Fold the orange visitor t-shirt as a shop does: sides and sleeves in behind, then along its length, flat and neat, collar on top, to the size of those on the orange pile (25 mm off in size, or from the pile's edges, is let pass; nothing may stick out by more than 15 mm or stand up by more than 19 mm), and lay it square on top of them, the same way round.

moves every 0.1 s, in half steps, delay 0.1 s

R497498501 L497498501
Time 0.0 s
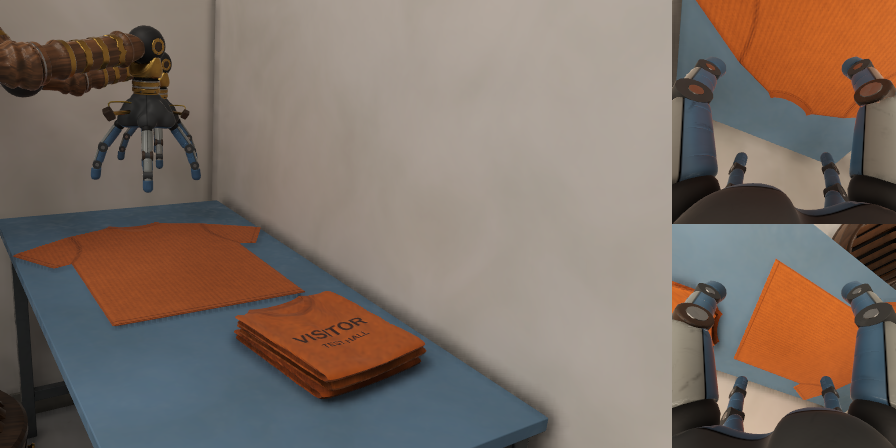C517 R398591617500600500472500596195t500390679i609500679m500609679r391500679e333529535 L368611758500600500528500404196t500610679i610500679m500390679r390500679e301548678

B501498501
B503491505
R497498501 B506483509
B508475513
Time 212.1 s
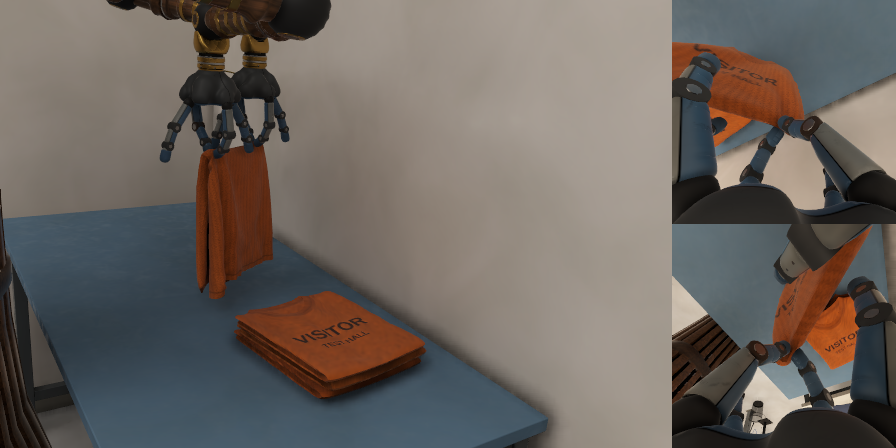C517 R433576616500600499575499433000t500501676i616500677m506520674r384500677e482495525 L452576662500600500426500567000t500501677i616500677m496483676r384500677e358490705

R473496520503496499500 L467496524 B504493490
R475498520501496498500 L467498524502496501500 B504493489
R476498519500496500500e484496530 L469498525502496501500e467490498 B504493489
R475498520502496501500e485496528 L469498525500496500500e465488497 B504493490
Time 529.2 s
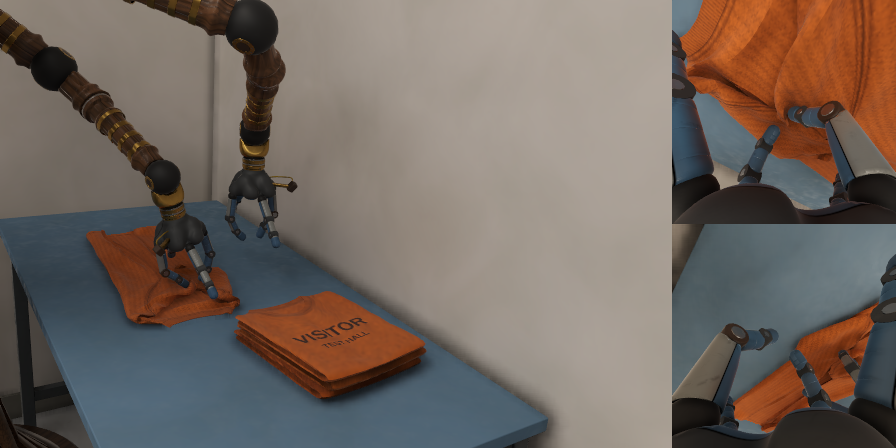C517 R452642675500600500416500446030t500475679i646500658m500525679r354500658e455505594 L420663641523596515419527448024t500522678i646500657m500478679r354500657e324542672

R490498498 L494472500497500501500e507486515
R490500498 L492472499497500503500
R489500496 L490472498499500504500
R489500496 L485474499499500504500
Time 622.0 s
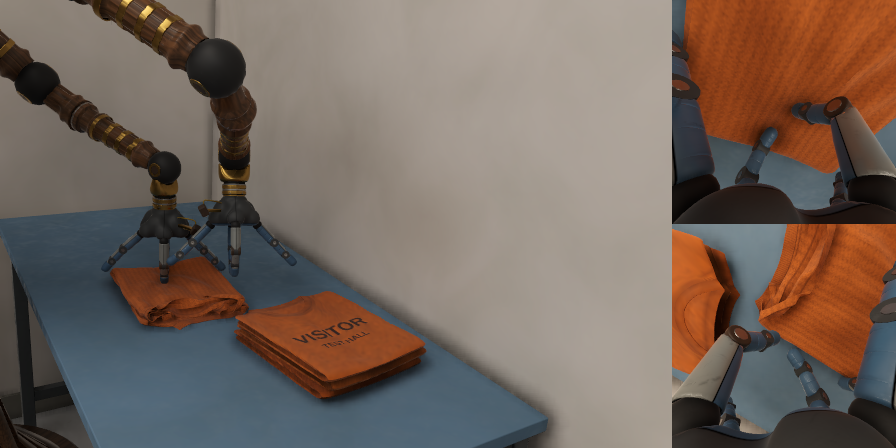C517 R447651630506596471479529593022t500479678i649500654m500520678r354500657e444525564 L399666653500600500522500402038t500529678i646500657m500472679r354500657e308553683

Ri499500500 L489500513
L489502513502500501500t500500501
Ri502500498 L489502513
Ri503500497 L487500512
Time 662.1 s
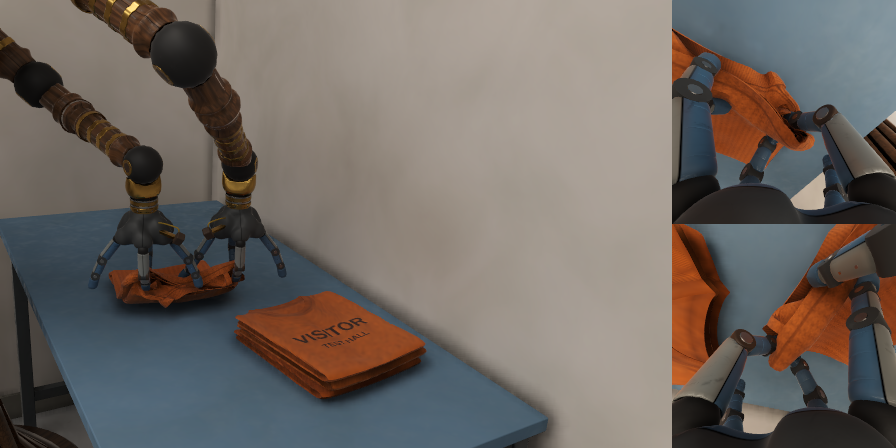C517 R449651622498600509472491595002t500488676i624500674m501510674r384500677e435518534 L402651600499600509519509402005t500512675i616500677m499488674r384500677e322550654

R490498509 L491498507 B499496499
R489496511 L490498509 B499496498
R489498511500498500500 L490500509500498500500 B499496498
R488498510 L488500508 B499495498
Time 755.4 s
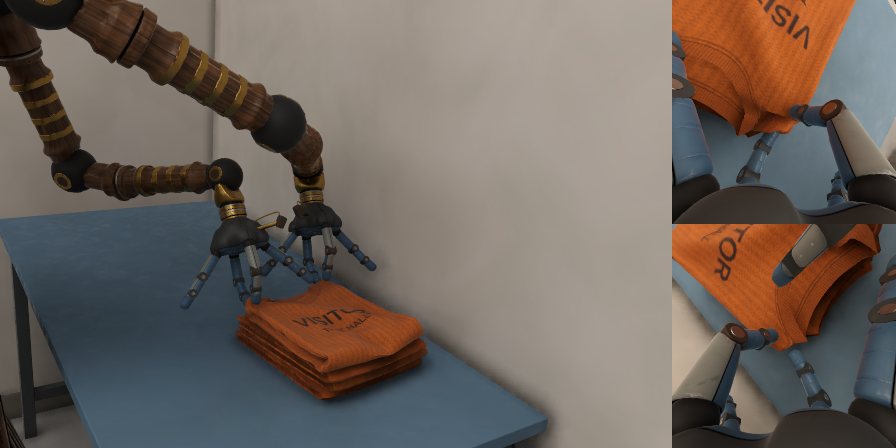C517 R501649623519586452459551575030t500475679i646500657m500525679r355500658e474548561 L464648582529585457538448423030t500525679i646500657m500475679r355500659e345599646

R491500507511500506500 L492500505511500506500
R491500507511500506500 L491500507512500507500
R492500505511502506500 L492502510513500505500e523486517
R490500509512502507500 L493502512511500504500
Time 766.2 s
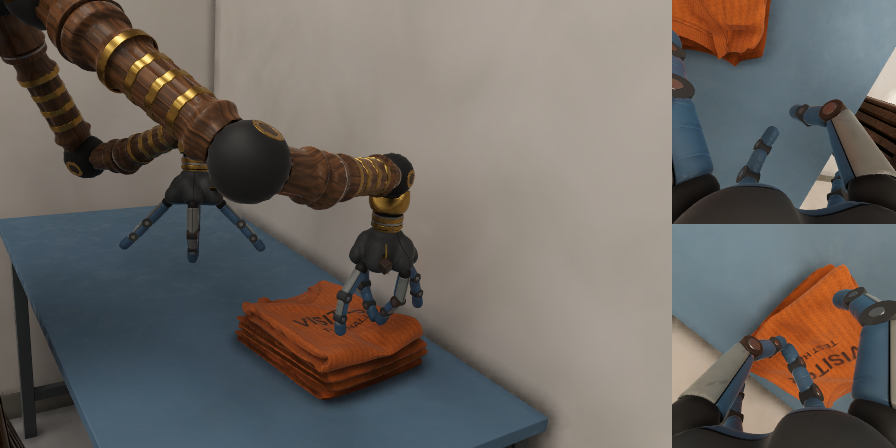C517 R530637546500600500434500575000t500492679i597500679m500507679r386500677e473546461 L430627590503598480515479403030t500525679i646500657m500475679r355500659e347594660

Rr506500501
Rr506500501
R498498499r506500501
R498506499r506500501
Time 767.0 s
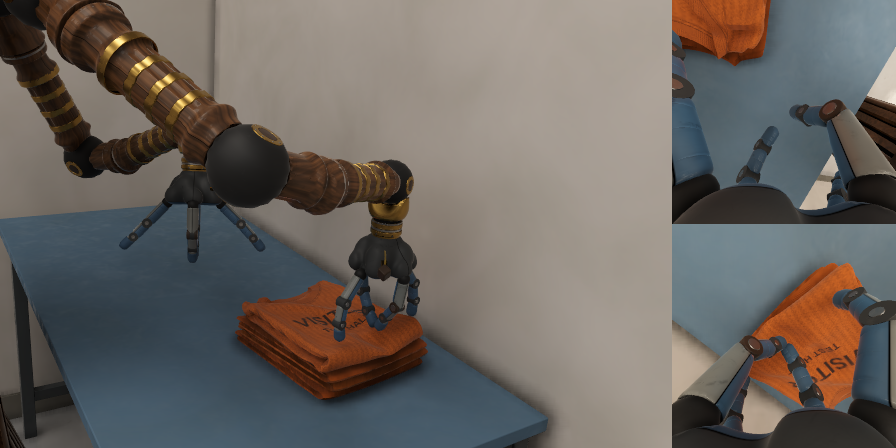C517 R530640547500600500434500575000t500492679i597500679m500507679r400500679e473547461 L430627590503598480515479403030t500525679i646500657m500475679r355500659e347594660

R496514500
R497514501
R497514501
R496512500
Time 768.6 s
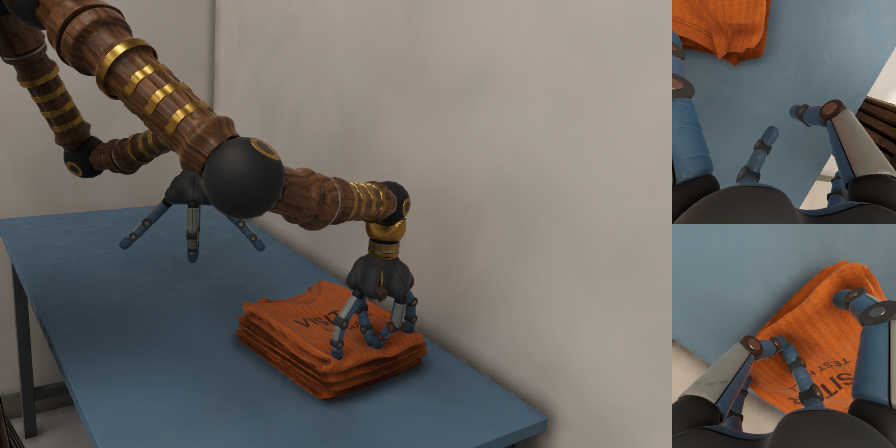C517 R530650546500600500435500576000t500492679i597500678m500507679r402500679e471552464 L430627590503598480515479403030t500525679i646500657m500475679r355500659e347594660

R497500501
R497504501
R498508499
R498508499
R497508501
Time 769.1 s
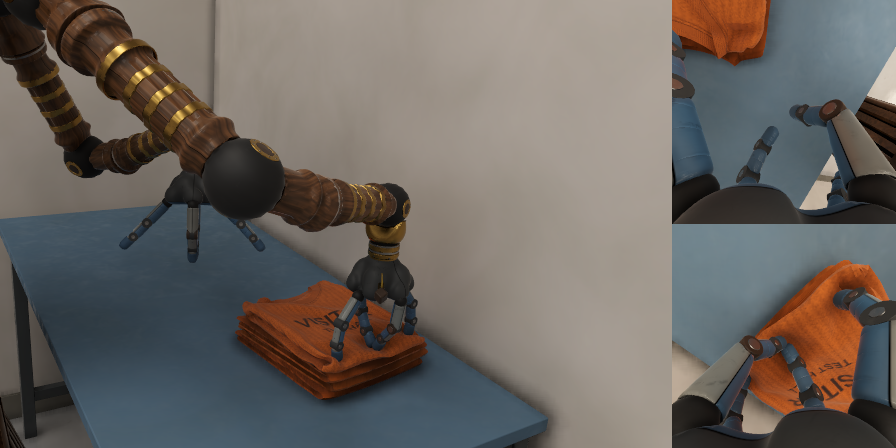C517 R530651546500600500435500576000t500492679i597500678m500507679r402500678e471552464 L430627590503598480515479403030t500525679i646500657m500475679r355500659e347594660

R496508500
hold
R498508499
R498508499
hold
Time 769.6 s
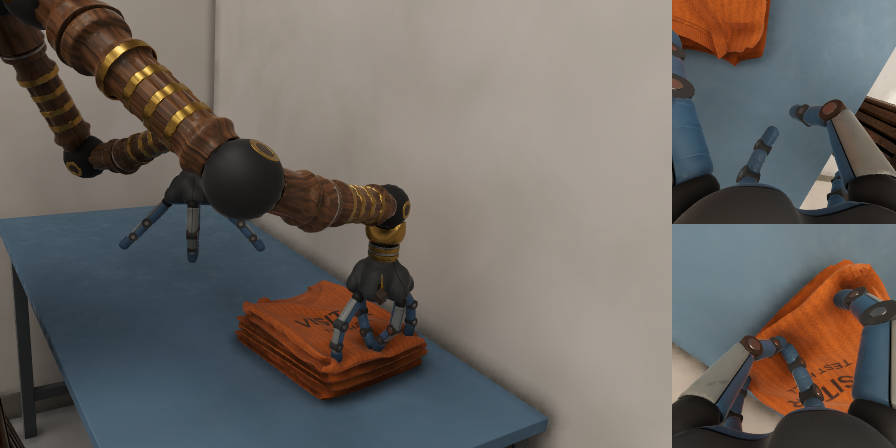C517 R530652546500600499435500576000t500492679i598500678m500507679r402500678e471553465 L430627590503598480515479403030t500525679i646500657m500475679r355500659e347594660

hold
hold
R496508500
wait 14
R496504499
R496502499
R496500499
R496494500
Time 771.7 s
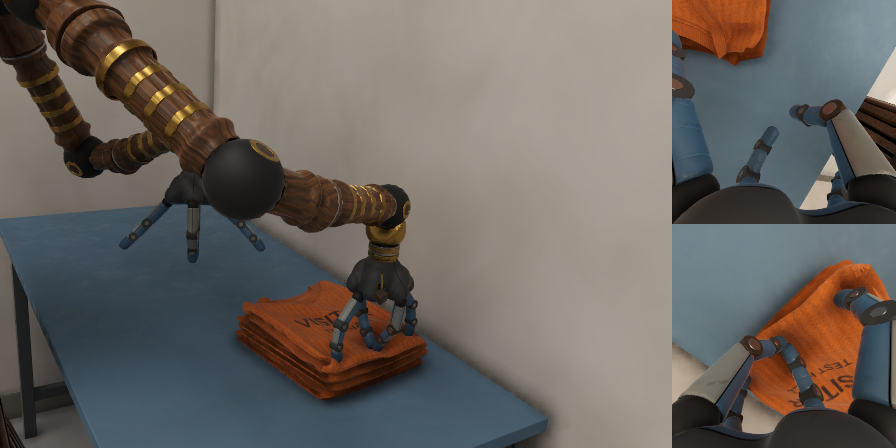C517 R530651546500600499435500576000t500492679i598500678m500507679r401500678e471553465 L430627590503598480515479403030t500525679i646500657m500475679r355500659e347594660

R496490500
R496488499502498501500
R498486499
R497484501
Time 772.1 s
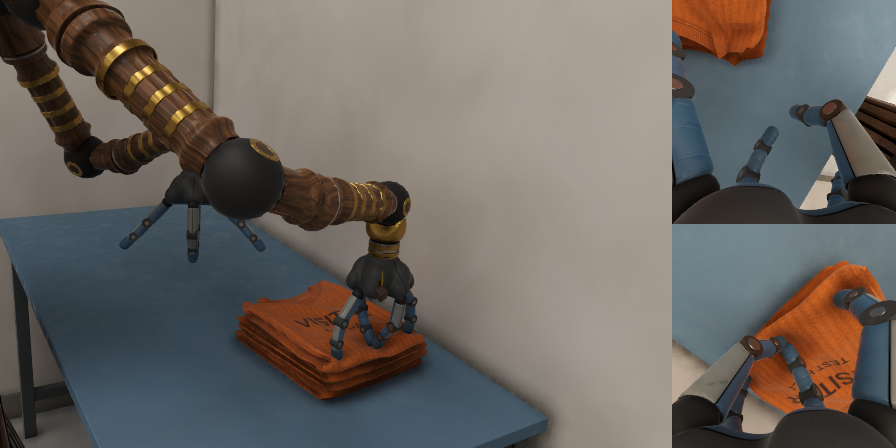C517 R530649546500600500434500575000t500492679i597500678m500507679r402500678e471552464 L430627590503598480515479403030t500525679i646500657m500475679r355500659e347594660

R496486500
hold
R497496501
R497498501
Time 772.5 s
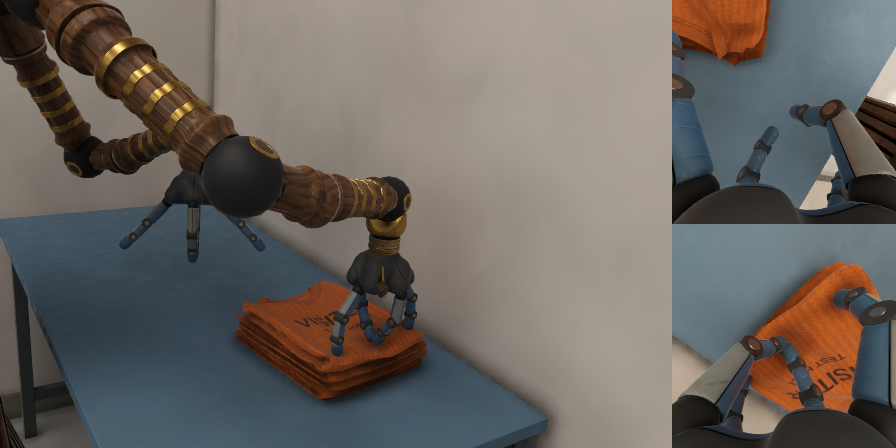C517 R530647546500600500434500575000t500492679i597500678m500507679r402500679e471551463 L430627590503598480515479403030t500525679i646500657m500475679r355500659e347594660

hold
R498492499
R497486501
R497482501
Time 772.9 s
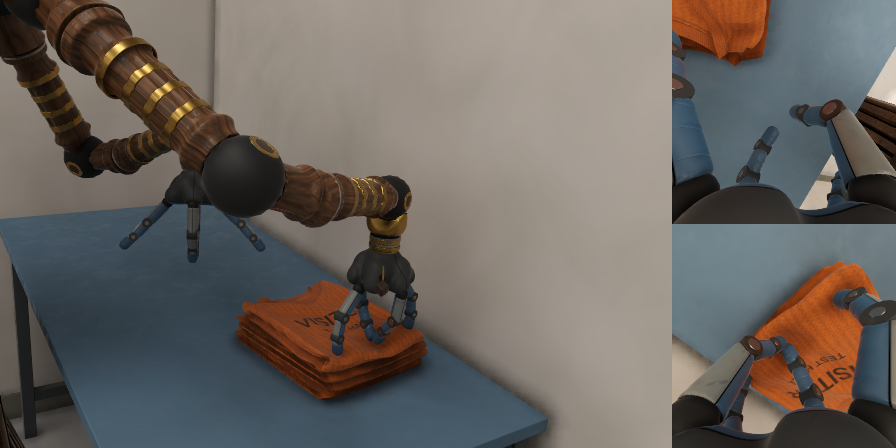C517 R530646546500600500434500575000t500492679i597500678m500507679r402500679e471551463 L430627590503598480515479403030t500525679i646500657m500475679r355500659e347594660

R497480501
R497480503
R497480503
R497478501498502499500
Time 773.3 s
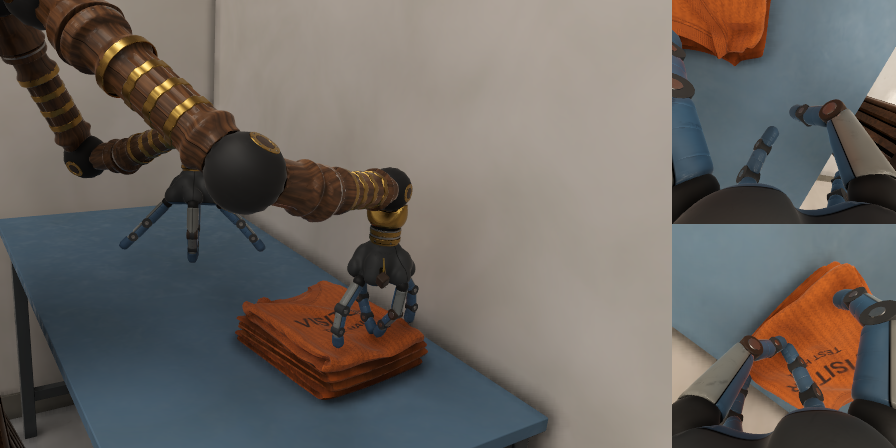C517 R529643547500600500434500575000t500492679i597500678m500507679r403500679e472550462 L430627590503598480515479403030t500525679i646500657m500475679r355500659e347594660

R497478501
R495478502500500500500
R495476502
R497474501
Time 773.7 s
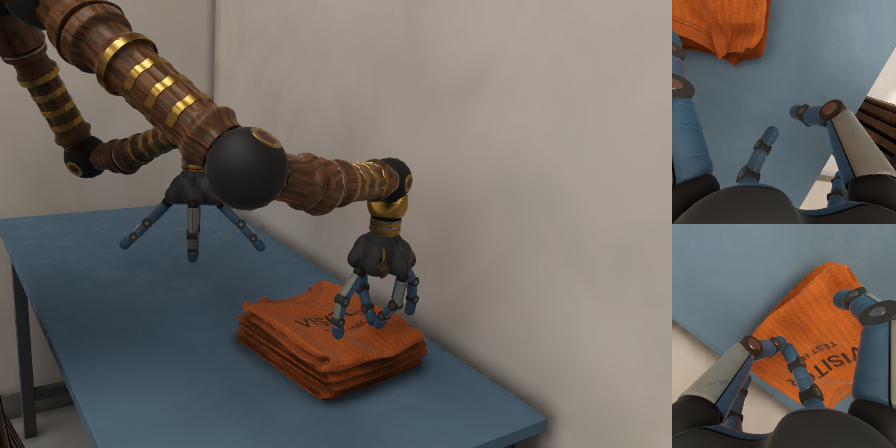C517 R529638547500600500435500576000t500492679i597500678m500507679r403500679e472548462 L430627590503598480515479403030t500525679i646500657m500475679r355500659e347594660

R497476501
R496484500
hold
hold
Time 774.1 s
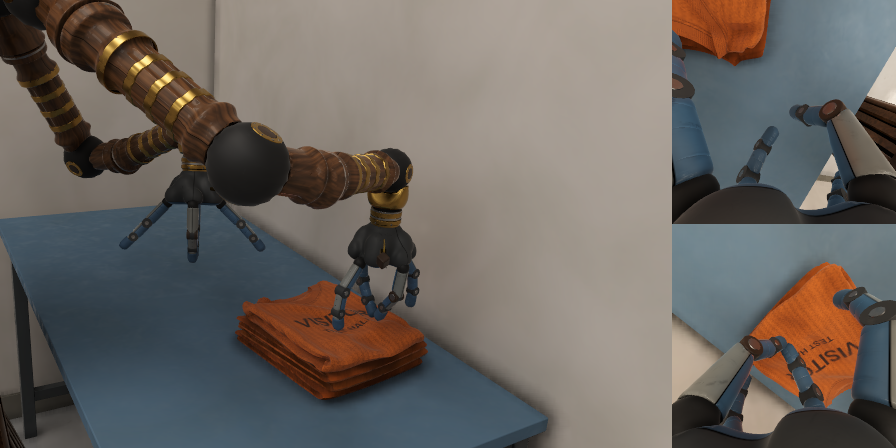C517 R529634547500600500435500576000t500492679i597500678m500507679r403500679e473546461 L430627590503598480515479403030t500525679i646500657m500475679r355500659e347594660

R492488510
R485480518
R480478520
R480478520
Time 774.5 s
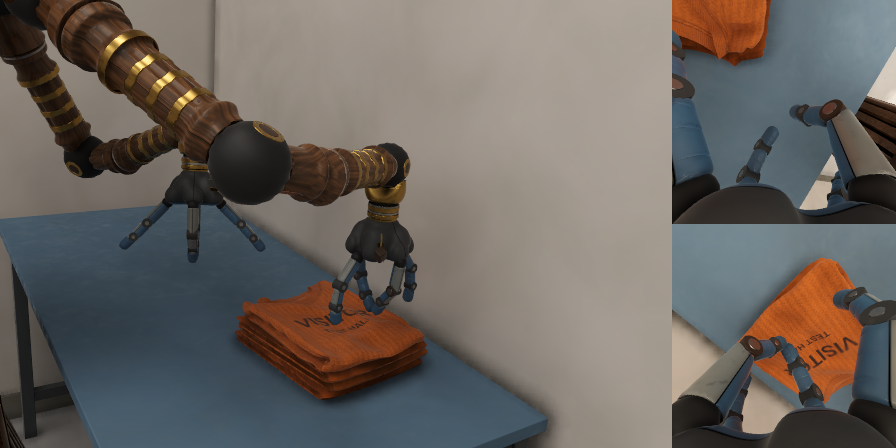C517 R527631550500600500435500576000t500492679i597500678m500507679r403500679e473546461 L430627590503598480515479403030t500525679i646500657m500475679r355500659e347594660

R479480522
R479482522e511492511
R478486524
R476486523
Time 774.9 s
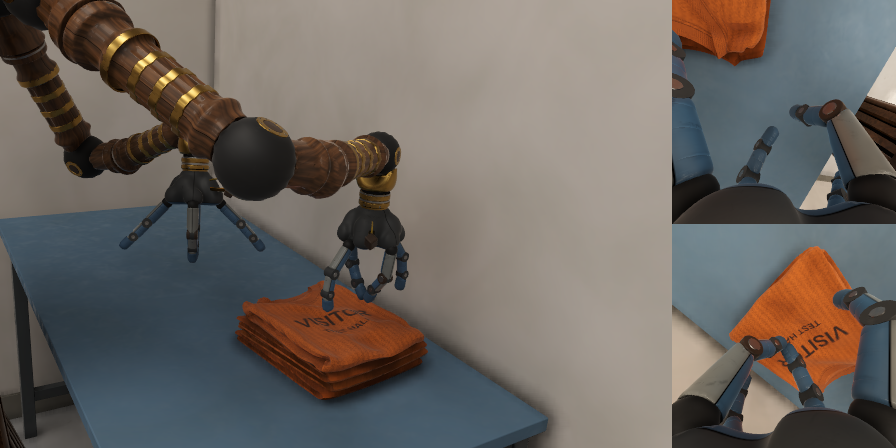C517 R523628554500600500435500576000t500492679i597500678m500507679r403500679e475545462 L430627590503598480515479403030t500525679i646500657m500475679r355500659e347594660

R476488525
R475490527
R472490528
R472490528
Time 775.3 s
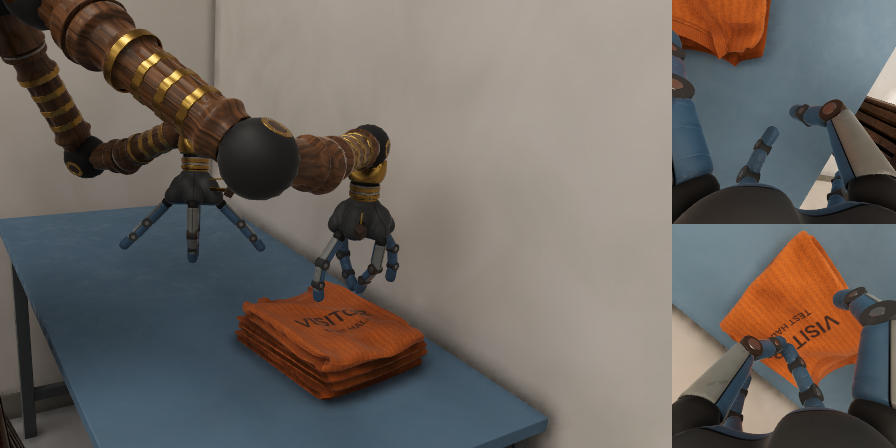C517 R517625561500600500435500576000t500492679i597500678m500507679r403500679e476545465 L430627590503598480515479403030t500525679i646500657m500475679r355500659e347594660

R472492530
R471494532
R471496532
R472496530
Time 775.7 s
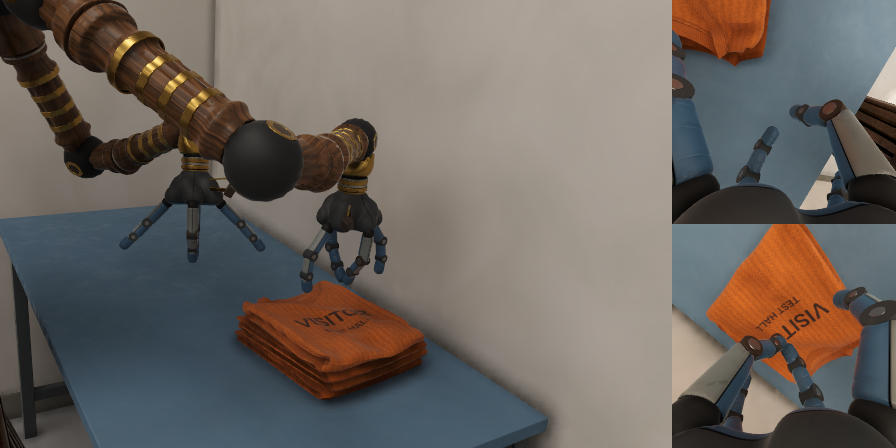C517 R512624567500600500435500576000t500492679i597500678m500507679r403500679e477546468 L430627590503598480515479403030t500525679i646500657m500475679r355500659e347594660

R480496518
hold
hold
hold
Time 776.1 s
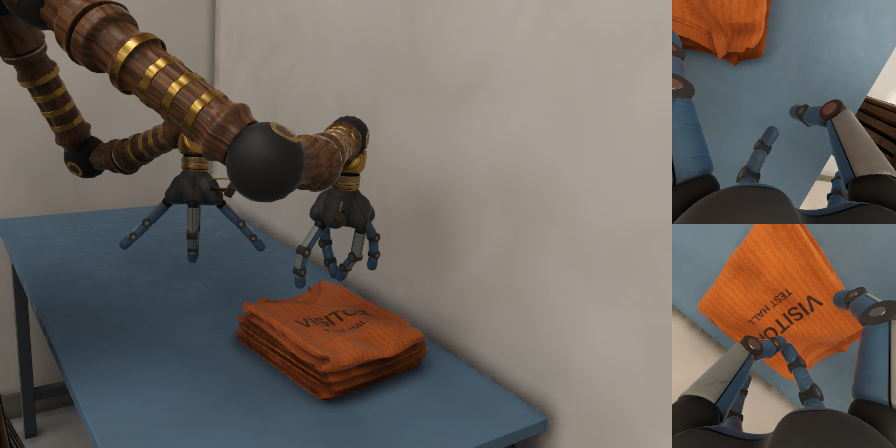C517 R509624570500600500435500576000t500492679i597500678m500507679r403500679e478547471 L430627590503598480515479403030t500525679i646500657m500475679r355500659e347594660

hold
Rt500490500m500507501
hold
Rt500490500m500507501
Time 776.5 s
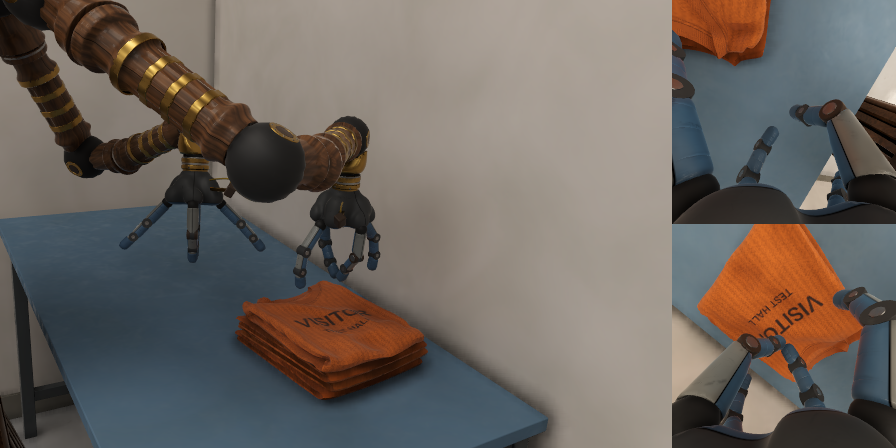C517 R510624570500600500435500576003t500487679i597500678m500509679r403500679e478547471 L430627590503598480515479403030t500525679i646500657m500475679r355500659e347594660

Rt500488500m500507501
Rm500507501
Rm500507500
Rm500507500
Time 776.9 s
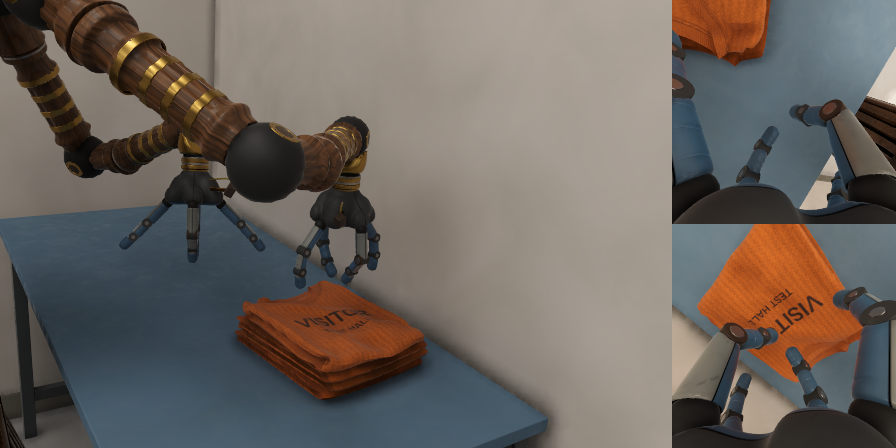C517 R510624570500600500435500576025t500474679i597500678m500518680r403500679e478548471 L430627590503598480515479403030t500525679i646500657m500475679r355500659e347594660

Rm500507500
Rm500507500
Rm500504499
hold
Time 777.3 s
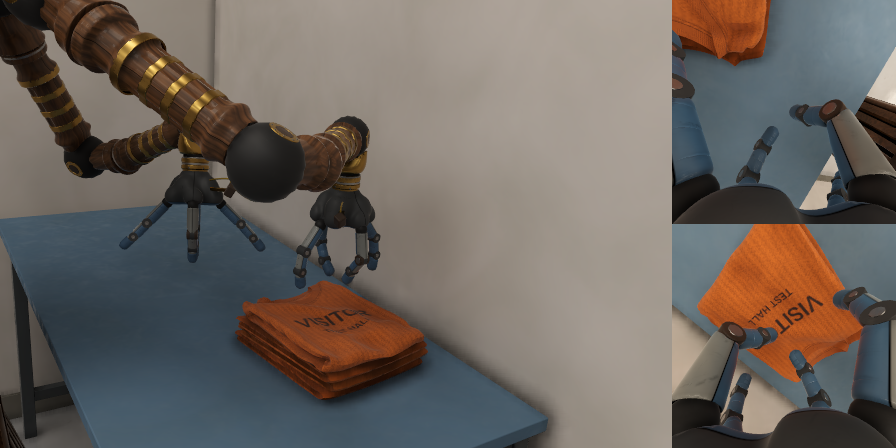C517 R510624570500600500435500576034t500473679i597500678m500526679r403500679e478548471 L430627590503598480515479403030t500525679i646500657m500475679r355500659e347594660

hold
R488500508 L489494511494500498500e489492524
R481502516 L483488523488498498500e472484545
R478504519 L480486531484498498500e461490536
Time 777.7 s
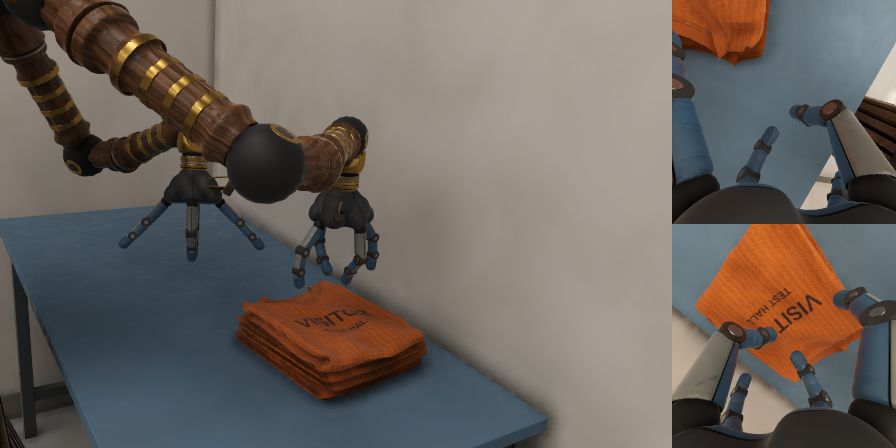C517 R508625571500600500435500576035t500473679i597500678m500527679r403500679e478548472 L429626592504597476515475404030t500525679i646500657m500475679r355500659e344592665

R478506519500498500500 L480488531484498498500e456500520
R478508517 L483490528485498499500
R479508516e502504511 L486490525485498499500
R480510514e501506513 L490490526486498497500
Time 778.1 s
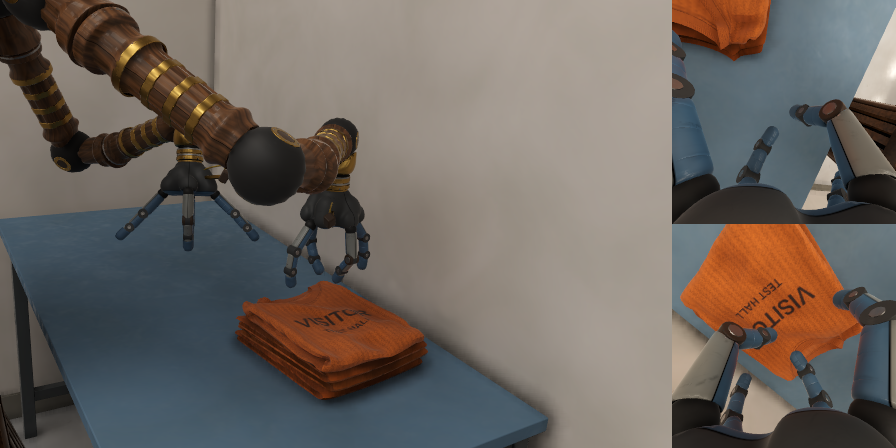C517 R503627575500600500434500575035t500473679i597500678m500527679r403500679e478550474 L426623598507593464516464408030t500525679i646500657m500475679r355500659e333593668

R481512516501500498500e501508515 L490492526488498498500
R478512517 L491492524487498499500
R478512517 L493490525487498499500
R478516517 L494490526488498498500
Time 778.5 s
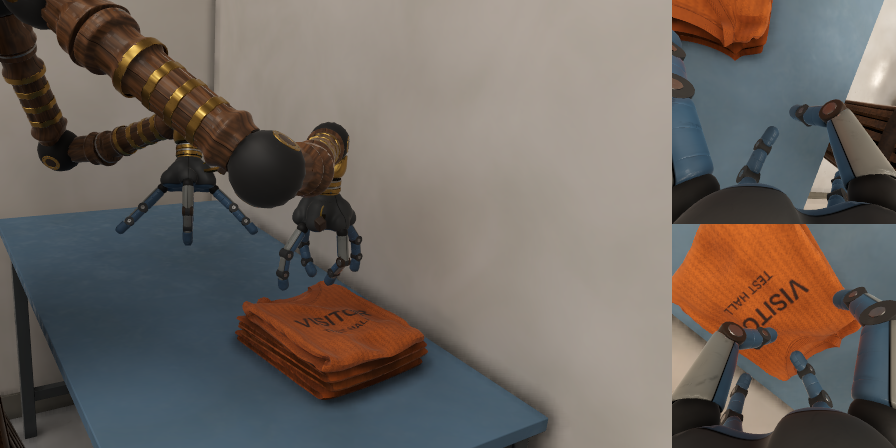C517 R500629578500600500434500575035t500473679i597500678m500527679r403500679e478551476 L424622603508590457517456412030t500525679i646500657m500475679r355500659e327593668

R478518517 L496492526488498498500
R478518517 L499494525488498498500
R478520517 L501494526488498498500
R479524516 L503494527488498498500
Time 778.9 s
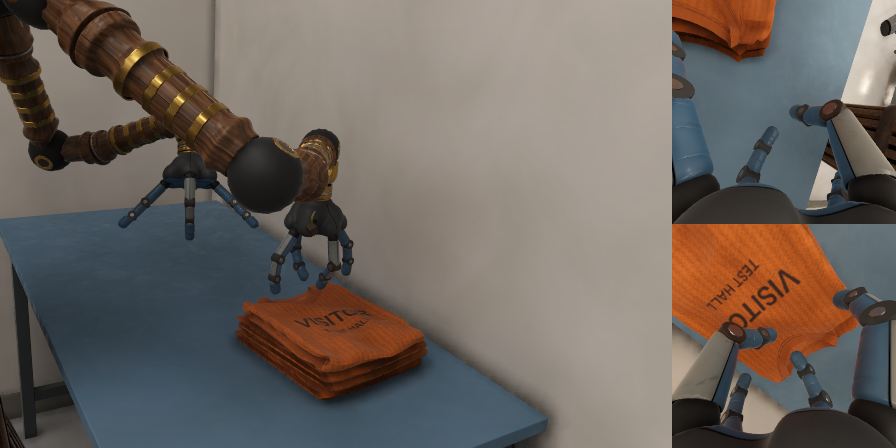C517 R496634582500600500434500575035t500473679i597500678m500527679r403500679e477554479 L425620608511585449517448417030t500525679i646500657m500475679r355500659e321593669

R479526516 L505492527488498498500
R479528516 L507494526488498498500
R481526516 L508496524490498498500
R488516510 L503496516494500498500
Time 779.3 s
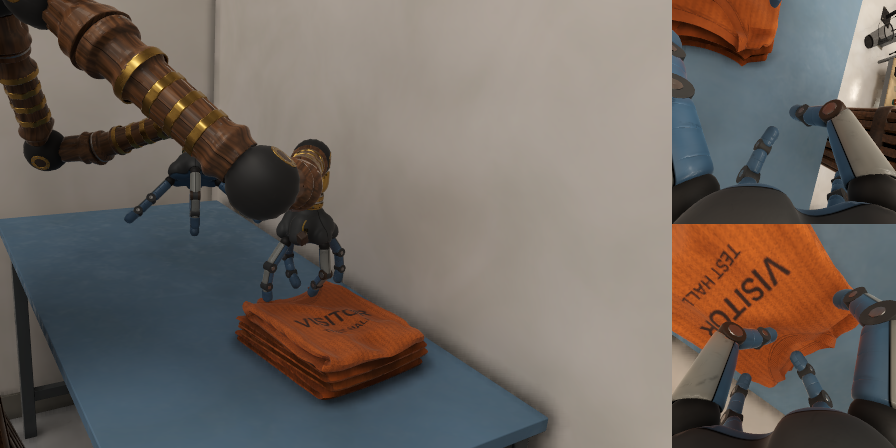C517 R492640586500600500434500575035t500473679i597500678m500527679r403500679e476558483 L426619614513580441517440422030t500525679i646500657m500475679r355500659e318593668

hold
hold
hold
hold
